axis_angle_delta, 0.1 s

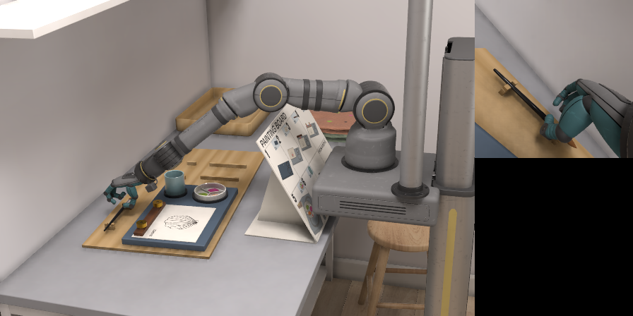R 707 206 40, 26 2 -97, 96 8 26, 11, tips 14 23 90, 15 56 91, 5 37 62. Base. Camera -179 1725 885, 31 -87 -38, -95 -32 -4

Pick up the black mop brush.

position: 0.0 0.0 -2.1; rotation: 0.12 -0.98 0.14 0.3; gripper: 1.0; thumb: 0.0 0.0 0.0; index: 0.0 0.0 0.0; middle: 0.0 -0.1 0.0
base: 0.0 0.0 0.0
